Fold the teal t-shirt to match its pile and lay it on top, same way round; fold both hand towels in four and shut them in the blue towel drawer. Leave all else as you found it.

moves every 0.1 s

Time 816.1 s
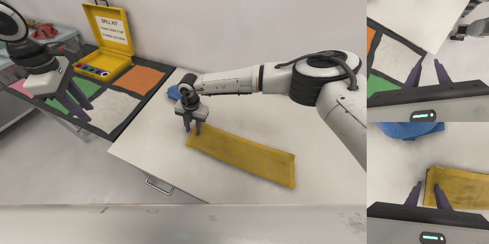C555 R514637333511599495590487458041e567540304 L421588321500600500524500403042e374543266 E500554

R505502497499500497500
hold
hold
R503502498499500499500
R501502499
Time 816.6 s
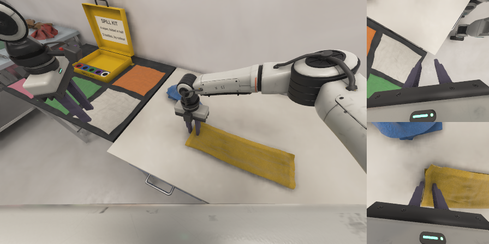C555 R515637332514599494590485458027e566540304 L421588321500600500524500403042e374543266 E500554

hold
hold
R503502498498500496490
R506502497497500494490
R506502497497500495490
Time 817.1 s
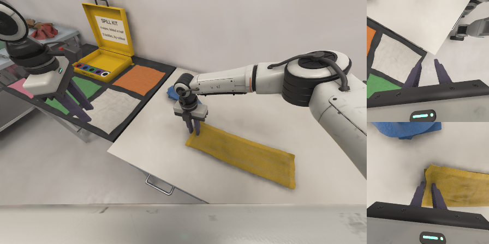C555 R516637332519598491589479459018e564541304 L421588321500600500524500403042e375543266 E500554

hold
R502502499500500499497
hold
hold
hold
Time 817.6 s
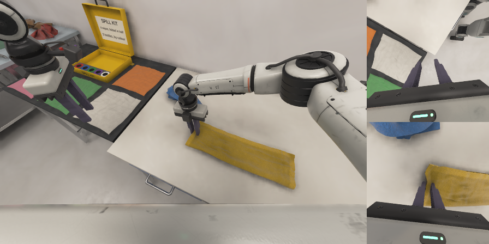C555 R516637332520597491588478459016e563541304 L421588321500600500524500403042e374543266 E500554

hold
hold
R502501498499500498492
R504500498498500497492
R503501498498500498494
R501501499499500499494
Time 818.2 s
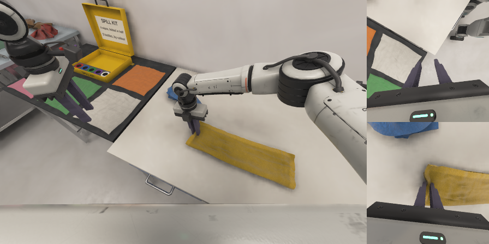C555 R517637331523597489588474459011e561541304 L421588321500600500524500403042e374543266 E500554

R501501499500500500494
hold
R501501500500500500495
R500501500500500500495
R500501499500500500495
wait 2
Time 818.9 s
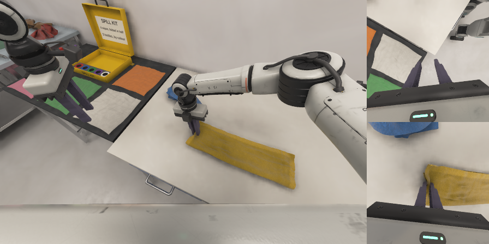C555 R517637331523597490588474460010e561541304 L421588321500600500524500403042e374543266 E500554

R502487499501500502500
R505472498502500505500e523477501
R507466497503500507500e530472499 Le500501500
R509468495502501506500
R511470495502501506500
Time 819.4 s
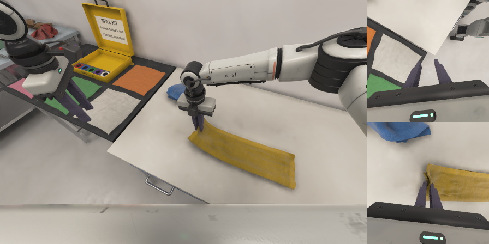C555 R520624330515599494590484459009e573530304 L421588321500600500524500403042e374543266 E500554

R513471494502500506500
R516472492502500506500
R519474491502500506500
R521477490502500505500
R522479490502500505500
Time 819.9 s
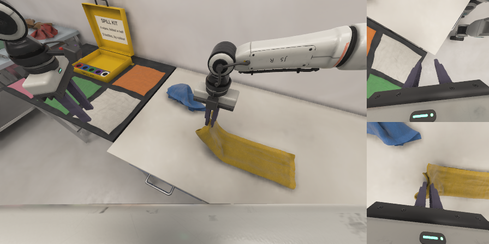C555 R529609325504600499591496458009e593522297 L421588321500600500524500403042e374543266 E500554

R523481489502500505500
R525482488502500505500
R527485488501500505500
R527487488501500505500
R528489487502500505500
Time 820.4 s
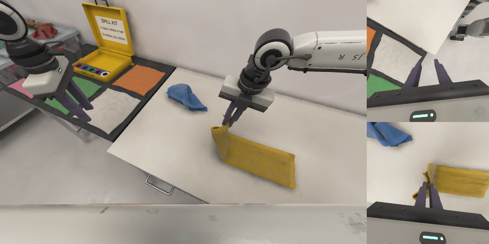C555 R543600319493600503591508458009e614520283 L421588321500600500524500403042e374543266 E500554

R528491487502500505500e533501465
R529493486502500505500
R529494486502500505500
R529496486502500505500
R529498487502500505500
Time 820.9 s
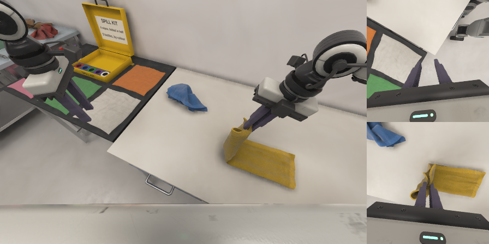C555 R559596312483598508589519459009e631524261 L421588321500600500524500403042e374543266 E500554

R529501487502500505500
R530503486502500504500
R530505486502500504500
R529506487501500505500
R528507487501501505500
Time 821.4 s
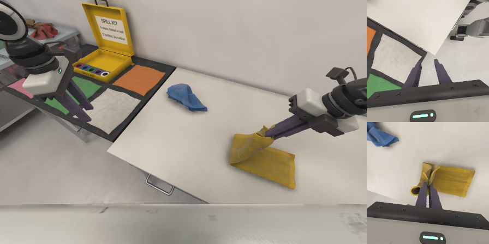C555 R575598304473595512587530460007e639533236 L421588321500600500524500403042e374543266 E500554

R528509487502501505500
R527512487503500505500
R527515488502500505500e497514463
R526516489502500505500
R524518490502500505500
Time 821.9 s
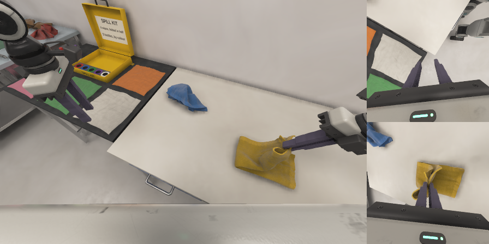C555 R590604298463591517583540462007e638540215 L421588321500600500524500403042e374543266 E500554

R523521489502500505500
R522523490503500506500
R519525491503500506500
R516526493503500506500
R513528494503501506500e497507493
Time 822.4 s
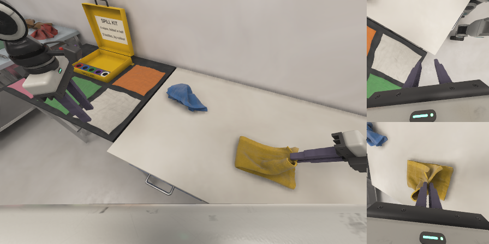C555 R600617292453586522578552464007e635542205 L421588321500600500524500403042e374543266 E500554

R510528495503501506500e498508497
R507523497503500505500
R506518498502500503500e497514498
R504515499501500502500e490535492
R503514499501500503500e481554489
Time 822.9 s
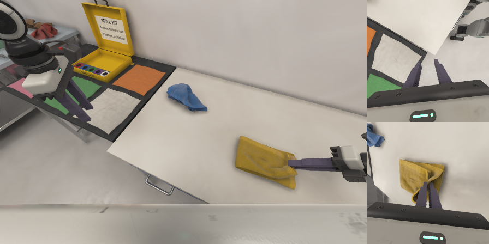C555 R605629290446580525573560466007e633551202 L421588321500600500524500403042e374543266 E500554

R500511500e483544493
Re492519498
hold
R499500500500500500500
R500500500500500500490
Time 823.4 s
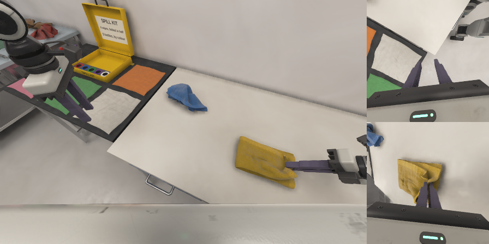C555 R604632290444579526572561467005e629563201 L421588321500600500524500403042e374543266 E500554

hold
hold
R504499498e492514497
R506499496e485526495
R504500497e489519497
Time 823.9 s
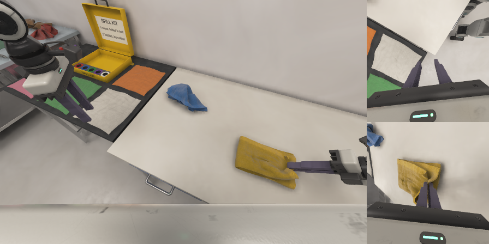C555 R606632289444579526571562467004e625569200 L421588321500600500524500403042e374543266 E500554

hold
hold
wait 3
R500500500500500500519
hold
hold
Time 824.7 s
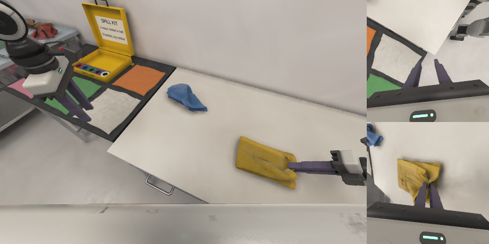C555 R606632289444579526572561467021e625570200 L421588321500600500524500403042e374543266 E500554

hold
hold
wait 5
R511500494498500496500
R522499488497500492500
R524497487496500491500e503490495
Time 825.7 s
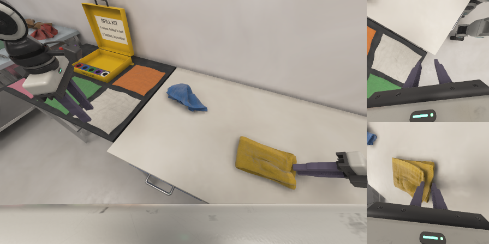C555 R612632286450584523576555465023e625568198 L421588321500600500524500403042e374543266 E500554

R521493490495501492500e503492497
R519486494495502493500e505490500
R516480496495502493500e506489502
R514476500496502494500
R511475502496503495500
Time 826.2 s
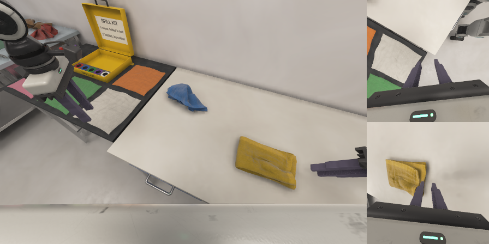C555 R621622284462591518580542458023e628562199 L421588321500600500524500403042e374543266 E500554

R508476505496504496500
R505477507496504496500e508490511
R503477511497503496500e508492514
R501478513497503496500e509490516
R498479515497503496500e510486519
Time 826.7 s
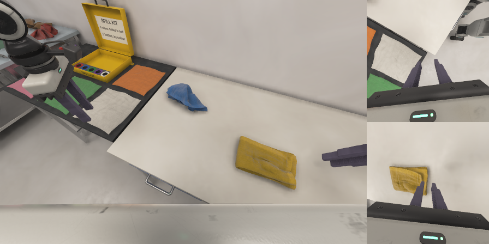C555 R623609289471595514580532450023e633556205 L421588321500600500524500403042e374543266 E500554

R495479518497503496500e510484521
R493479521497504497500e510482525
R492481521497504497500
R494488513
hold
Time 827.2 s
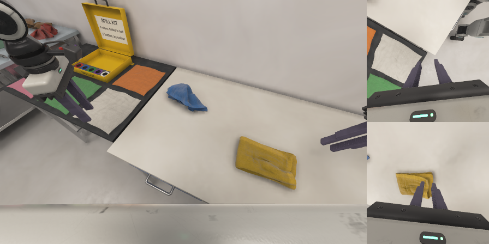C555 R620600298477597511579525444023e637547216 L421588321500600500524500403042e375543266 E500554

R500500500500500500500
hold
hold
hold
R500500500
R492500507500501500514
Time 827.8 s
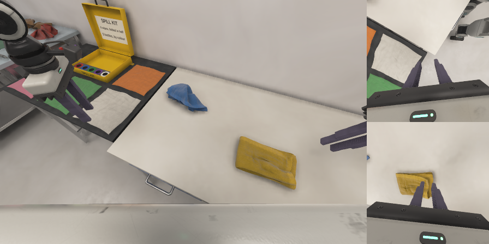C555 R620600298477597511579525444023e637547217 L421588321500600500524500403042e374543266 E500554

R476501520500502499500
R465502528500502497500
R461502530501503497500
R461503530501503498500
R462504530500503498500e497474542 Le501500500
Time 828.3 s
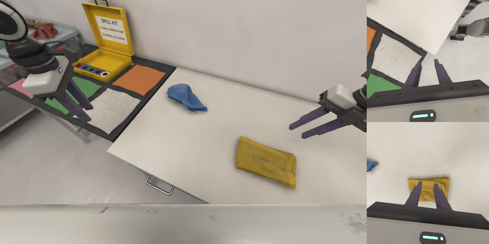C555 R601602313482598512577522440037e639534232 L421588321500600500524500403042e374543266 E500554

R463505531501503498500
R462506530501503498500
R463505530501503498500
R463506530501503498500
R464507530501503498500
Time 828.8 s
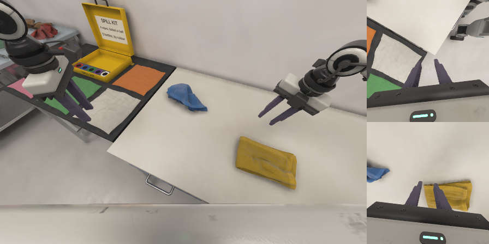C555 R581605330487598513575518436037e632524258 L421588321500600500524500403042e374543266 E500554

R465507530501504498500
R465508530501503498500
R464508530501503498500
R465510529501503498500
R466512529502502497500e465500535
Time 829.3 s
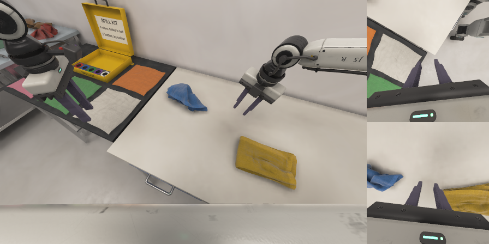C555 R561610346492599514571515432037e616521281 L421588321500600500524500403042e374543266 E500554

R466514529502502497500e462501533
R466516529502503497500
R466519528502503497500
R466520529502502497500
R467521529502502497500
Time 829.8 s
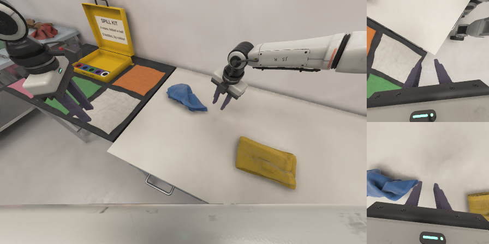C555 R542620362499599516569512429037e593526298 L421588321500600500524500403042e374543266 E500554

R467521528502502497500
R475517521502502498500
R489508510
R499501503
hold
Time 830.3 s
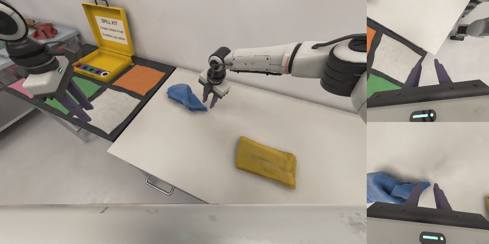C555 R534626369502598518568512427037e578532303 L421588321500600500524500403042e374543266 E500554

hold
hold
hold
R502500500
hold
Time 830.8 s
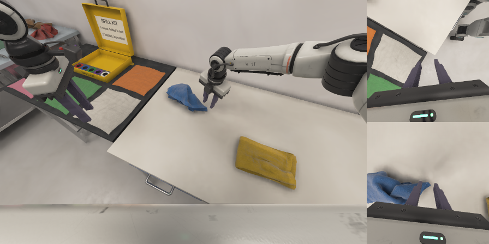C555 R534626369502598518568512427037e578532303 L421588321500600500524500403042e374543266 E500554

hold
hold
R500507500
R500514500
R500518500
R500518500
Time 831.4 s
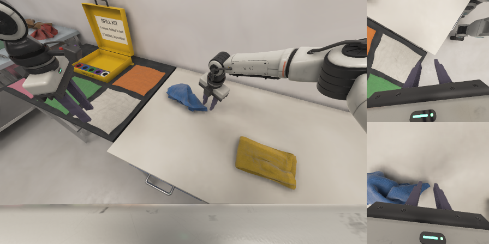C555 R534631369502598518568512427037e577535303 L421588321500600500524500403042e374543266 E500554

R500517500
R500516500
R500509501
R499503500
hold
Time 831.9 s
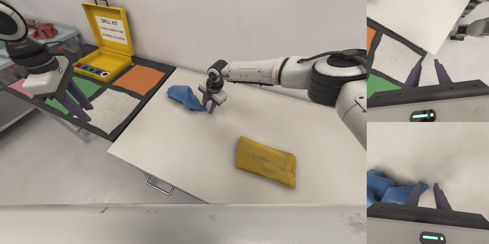C555 R534637369502598518568512427037e576539303 L421588321500600500524500403042e374543266 E500554

hold
R500501500
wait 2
R500494500
R499488499
R496490496
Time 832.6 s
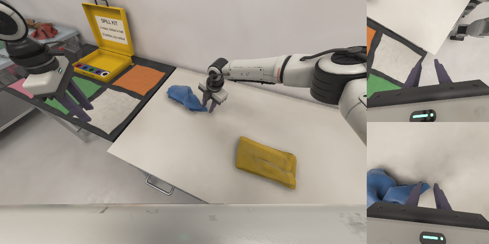C555 R534634369502598518568512427037e577538303 L421588321500600500524500403042e374543266 E500554

R495498493
R496507495
R498512498
R499510500
hold
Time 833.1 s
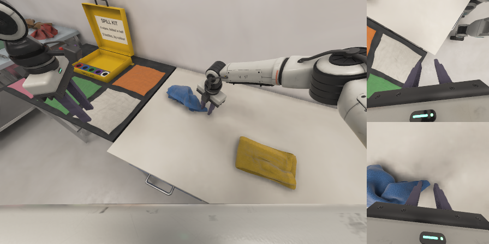C555 R532637367502598518568512427038e576538303 L421588321500600500524500403042e374543266 E500554

hold
hold
R499501502501500501488
R497501504503500502500
hold
R498502501501500501500
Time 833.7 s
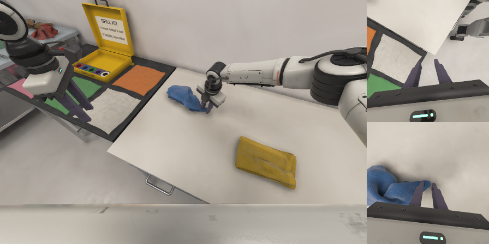C555 R531637368500598521567515428025e577538303 L421588321500600500524500403042e374543266 E500554

R499501500
hold
hold
hold
R498501502502500502490
R497501503503500504500
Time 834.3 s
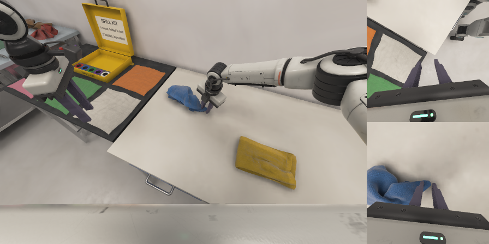C555 R531637368498597523567518428026e578538303 L421588321500600500524500403042e374543266 E500554

R497501503503500503500
hold
hold
R500502501500500500497
R500501500
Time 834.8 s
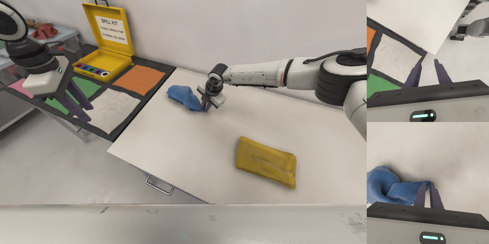C555 R530637369496597525567521428013e579538303 L421588321500600500524500403042e374543266 E500554

hold
hold
R499500501501500501494e499497501
R498499503502500503494
R498500502502500502495
hold
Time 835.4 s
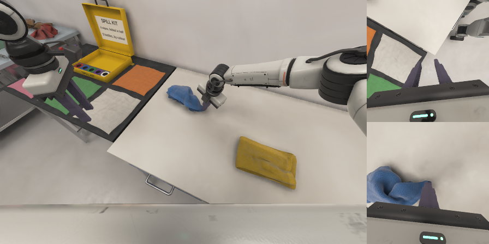C555 R530636369494596527566524429000e580537302 L421588321500600500524500403042e374543266 E500554

hold
hold
R500491500
R500483500
R501486501
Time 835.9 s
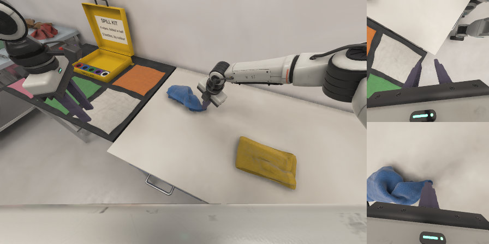C555 R530633369494596527566525429000e581535302 L421588321500600500524500403042e374543266 E500554

hold
R500500500
hold
R500500500499499500540
R501499499496499500540
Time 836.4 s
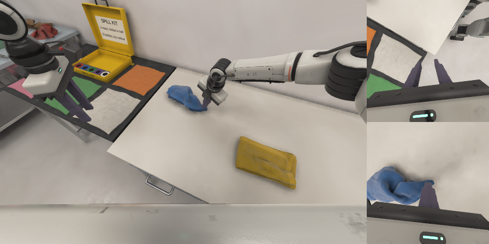C555 R530631369494596526567523429000e581534302 L421588321500600500524500403042e374543266 E500554

R501499497494498500540
R500498496492497501540
R500498495492497501523
R501498495492498500500
R501498495492498500500
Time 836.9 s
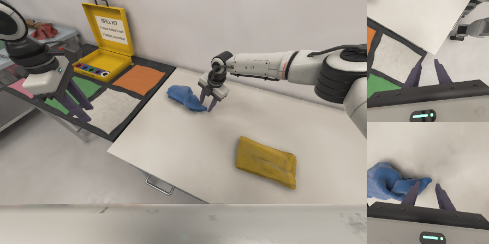C555 R530630367492599511570514429050e578537303 L421588321500600500524500403042e374543266 E500554

hold
hold
R500500500500500500500
R500500500
R500501500500499500497
R501505500500498500497
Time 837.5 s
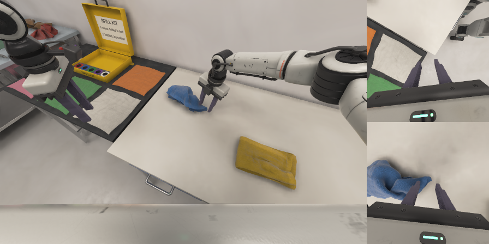C555 R530630367491599509571512431050e577538303 L421588321500600500524500403042e374543266 E500554

R501509501499497499500
R501512501499495499500
R501512501499495499500
R502511502500496499500
R501510502500496499500
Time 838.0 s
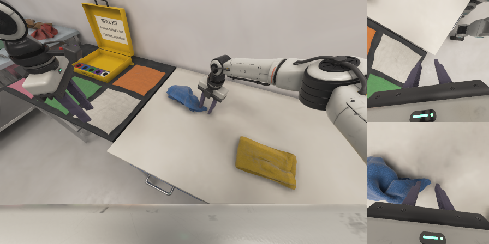C555 R531636367492599506576510436047e574542303 L421588321500600500524500403042e374543266 E500554

R500507501
R500503500500499500500
hold
hold
R498502501500500500488
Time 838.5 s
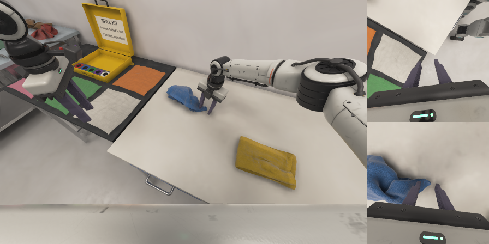C555 R531637368492599507578510438047e573543303 L421588321500600500524500403042e374543266 E500554

R496502503500500501500
hold
R499502501
hold
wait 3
R498502501501500501490
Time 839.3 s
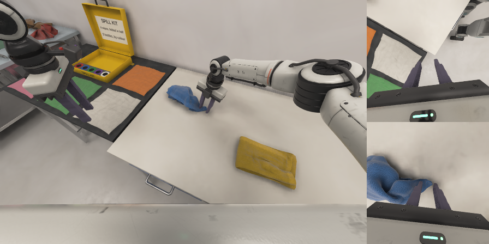C555 R530637369491599507577511438035e572544303 L421588321500600500524500403042e374543266 E500554

R497502502502500502500
R498502502
hold
R500502500500501500497
hold
